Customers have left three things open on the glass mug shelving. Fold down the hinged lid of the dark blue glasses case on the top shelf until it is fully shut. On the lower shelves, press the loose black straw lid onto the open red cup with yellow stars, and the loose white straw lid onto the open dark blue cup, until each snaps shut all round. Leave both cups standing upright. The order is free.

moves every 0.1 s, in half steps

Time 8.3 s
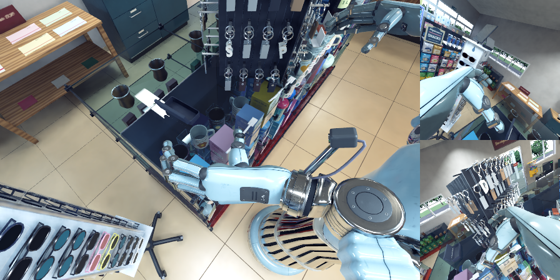C561 R589584374418547466466509594108t516523626i525655627m507655627r489656622l472656603e683618374 L495580294477539589597503523108t516477626i525345627m507345627r489344622l472344603e540564188

hold
Lt507496502i500496499m500499500
Lt536473500i501482492m500487499r500495499l500499499
Lt559442483i502468480m499463490r498480493l496495495
Lt553418456i503462468m498456482r495467484l491490489
Lt513414439i503471469m498456468r493463476l486483479
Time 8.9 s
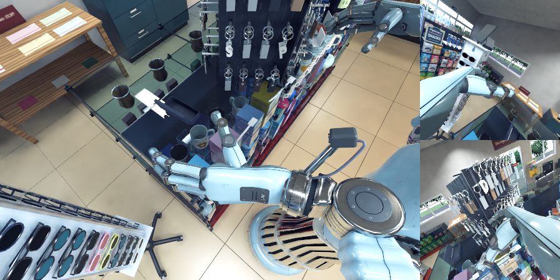C561 R589584374418547466466509594108t516523626i525655627m507655627r489656622l472656603e683618374 L495580294477539589597503523096t578423611i527312607m506309618r486323615l469342601e540564188

Lt483438451r494472475l487483477
Lt475468475i501494491m500488485r497485481l491487480
Lt484489492m500496494l496495491
Rt504500500i500504499m500499500r500499500l500499501 Lt492496498l499498495
Rt510508502i501510495r500491502l497503497 Lt496498499l499499497
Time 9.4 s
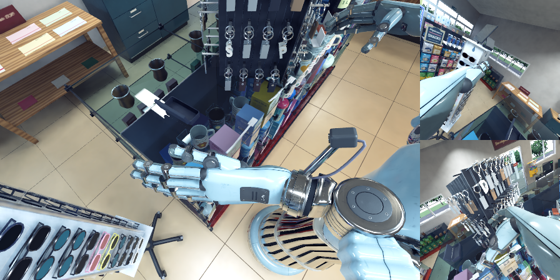C561 R589584374418547466466509594108t517523626i525656627m507655627r489656622l472656603e683618374 L495580294477539589597503523055t559360561i529296587m505282592r481294588l456325577e540564188

Rt510508502i501510495r500487504l494503498 Ll500500499
Rt510508502i500507497r499487504l492502499
Rt510507501i500503499r497487503l496489509 Lt501500500
Rt510506501r495487502l496489509
Rt510505500r496487502l497489508
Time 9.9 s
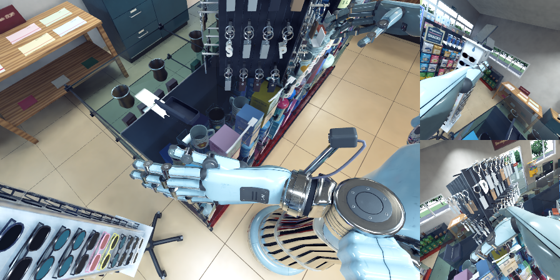C561 R589584374418547466466509594108t534534629i526667622m507654627r485635627l464648610e683618374 L495580294477539589597503523055t559360561i529296587m505282591r481294588l456325576e540564188

Rt509503499r499487501l498488507
Rt509502498r501487500l498488507 Lt498499500
Rt509502498r501487500l499488506
Rt509504498r501488499l501488505
Rt509507498r501488499l503488505 Lt501500500
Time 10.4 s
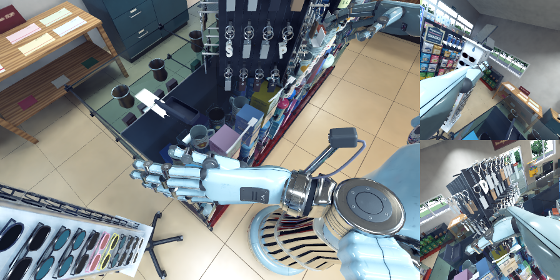C561 R589584374418547466466509594106t549538627i526667622m507654627r485614628l461630620e683618374 L495580294477539589597503523055t558360561i529296587m505282591r481294587l456325576e540564188

Rt509509498r502488498l504489504 Lt501500500
Rt508509497r502488497l504489503
R500504500t508506496r501488497l505489503 L500504500
R500518500t508504496r501489496l505488502e489524508 L500518500t499500500e504514499
R500534500t507506495r501489496l505488501e481542511 L500536500t498499500e506532499
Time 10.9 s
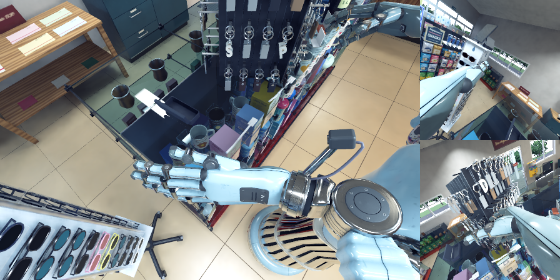C561 R590585374418547466466509594095t563549622i526667622m507654627r487595624l468611626e682620375 L495582294477539589597503523055t559360561i529296587m505282591r481294587l456325576e540565188

R498546500t507505495r501489495l504488501e483554510 L498546500e502542500
R498550500t507506495r501490495l504488500e485556508 L498550500e498540502
R500546500t507507495r501490495l504488500e487550506 L500544500e498538502
R500540500t507506495r501490494l505489499e491542505 L502538500t501500500e500538500
R500536500r501491494l505489498e491538505 L502536500e500540500
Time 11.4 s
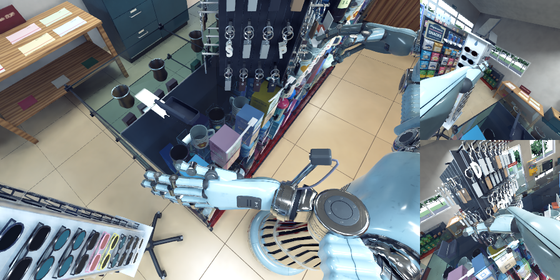C561 R589598374418547466466509594086t574559614i526667622m507654627r489578615l475592626e678635377 L495595294477539589597503523055t558360561i529296587m505282591r481294587l456325576e540576189

R502534498r501491493l504490498e489538508 L500536500t499500500e498542500
R502526498r501492493l503491498e491528507 L500526498t497499500e500542498
Rr501492493l502493498e493512505 Le500524498
Rr501493493l502496498 Lt496499500
Rr501493492l502497498 Lt500500499
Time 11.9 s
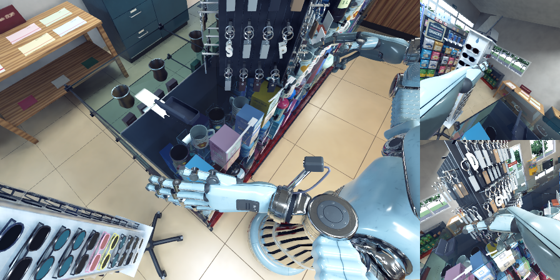C561 R589603374418547466466509594084t576560612i526667622m507654627r490565604l479578622e676640379 L495600294477539589597503523054t556359561i529296587m505282591r481294587l456325576e540584188

Rr500493492l502498498 Lt501500500
Rr500494492l502497498
Rr500494492l502497498
Rr501495492l502497498 L498500500
Rr501496492l502498498 L494498501500502500500t501500500
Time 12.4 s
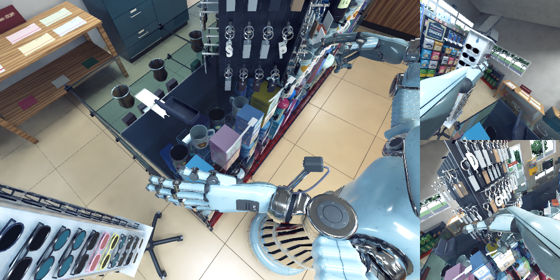C561 R589603374418547466466509594084t576560612i526667622m507654627r491555591l480573619e676640379 L495600294477539589597503523054t558360561i529296587m505282591r481294587l456325576e540584188

Rr500498494l502498498 L488496502502504498500e495510495
Rr500500495l502498498 L480494503504504497500t499500500e495512493
Rr500501496l501498498 L474494502504506497500t497499500e491518491
Rr500501496l501498498 L468492503504508497500e488524488
Rr500501496l502498497 L462492505506510497500t497499500e484526488
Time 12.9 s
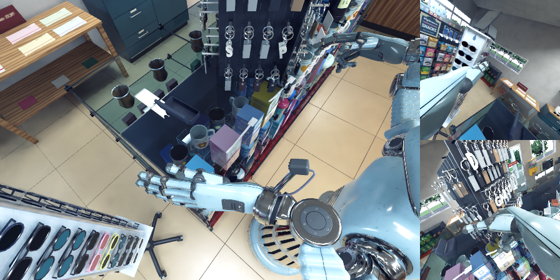C561 R590603374418547466466509594084t576560612i526667622m507654627r491554583l481570617e676640379 L490599295482537591598501519055t558360561i529296587m505282591r481294587l456325576e537588186

Rr499501496l502498497 L456492506506512497500t500500499e480530489
Rr499501496l502498497 L451492507506514499500t501500500e476534489
Rr500502496l502497497 L445496508506516501500e475536494
Rr500502497l502497497 L441500511505516503500e471538496
Rr500502497l502497497 L438506515505518505500e466542503
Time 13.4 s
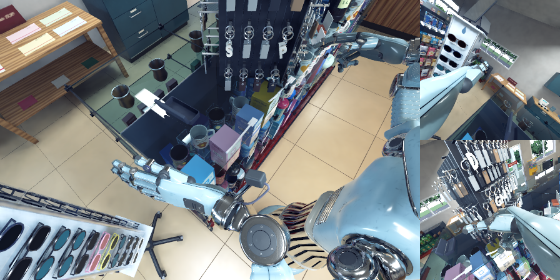C561 R589604374418547466466509594084t576560612i526667622m507654627r491556575l483565612e676641379 L476597298498533594600499503054t558360561i529296587m505282591r481294587l456325576e531598184

Rr500502497l502498497 L436512519505520507500e461542508
Rr500501498l501498497 L439518525503520510500e459542512
Rl501498497 L442526533500520514500e456540520
Rl501498497 L445536540499522518500e457536526
Rl501498497 L450540548497522521500e455536535
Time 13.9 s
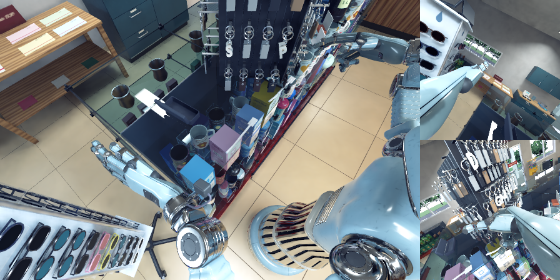C561 R589604374418547466466509594084t576560612i526667622m507654627r491558573l484562607e676640379 L460603306515533593598511481054t558360561i529296587m505282591r481294587l456325576e519609189

Rl501498497 L459548554495522523500e455530541
Rl501498497 L468554559492524527500e458522546
Rl501499497 L477556564490524532500e461516550
Rl502499497 L487556566489524534500e463512554
Rl502499496 L497556565485524537500
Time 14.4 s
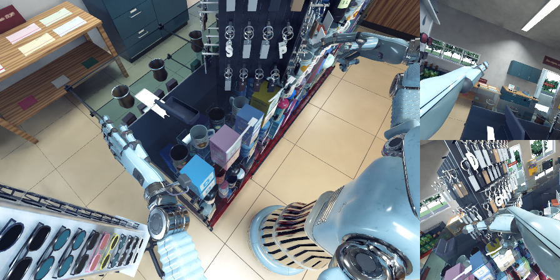C561 R589604374418547466466509594084t576560612i526667622m507654627r491558572l483560604e676640379 L453619322526546585584533456054t558360561i529296587m505282591r481294587l456325576e508614202

Rl502498496 L503558562483524539500
Rl502498496 L508556557484526541500e474492560
Rl502498496 L511552551484526541500e480486557
Rl502498496 L514544542484524543500e485484553
Rl502498496 L517542534484524541500e489482550
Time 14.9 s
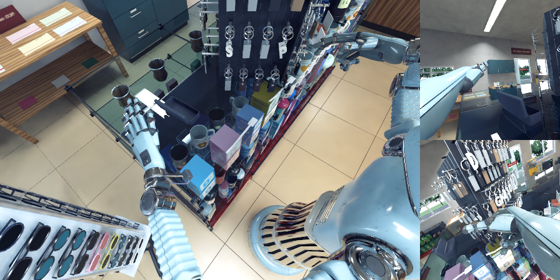C561 R589604374418547466466509594084t576560612i526667622m507654627r491558571l483558600e676640379 L455635337523568569552552432054t558360561i529296587m505282591r481294587l456325576e502612218

Rl502498496 L516534526483522539500e492480546
Rl503499496 L513530520485520538500e496476543
Rl503499496 L512524514487520536500e499474538
Rl503499496 L509518509486518530500e501476534
Rl503499496 L507514503488516526500e502480528
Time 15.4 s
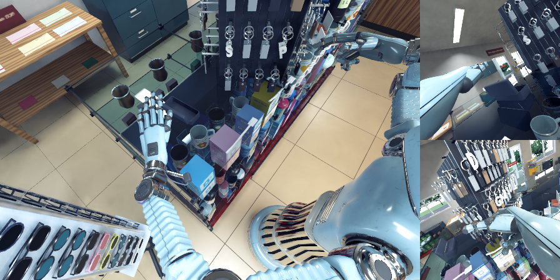C561 R589604374418547466466509594084t576560612i526667622m507654627r491558571l482557596e676640379 L458644342509583556516554417054t558360561i529296587m505282591r481294587l456325576e501606229

Rl503499496 L504510501491514523500e502482526
Rl503499496 L504506501493510519500e503484518
Rl502499496 L502504500494508513500
Rl502499496 L502504500497504507500
Rl502499496 L500500500498502502500
